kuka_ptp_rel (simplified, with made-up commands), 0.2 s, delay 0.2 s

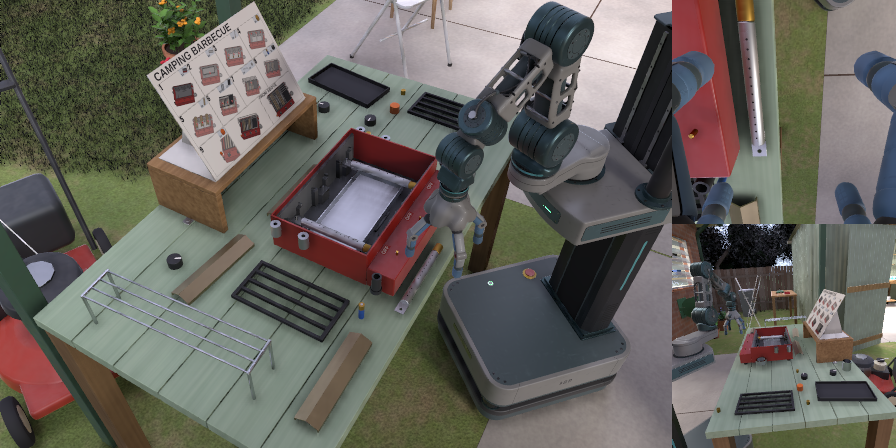R joints -18 -2 3 133 0 44 -67, 472 147 154, -1 0 -100, 5 100 0, 141, tips 0 -80 158, 80 0 158, 0 80 157, -80 0 157. Torso joints 585. Base. Camera 952 957 1167, -19 -67 -72, -96 28 -1

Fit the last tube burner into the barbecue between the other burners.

PTP_REL {A1 -0.13, A2 -0.10, A3 0.13, A4 0.18, A5 0.24, A6 -0.35, A7 -0.04}
GRIP(142.1)
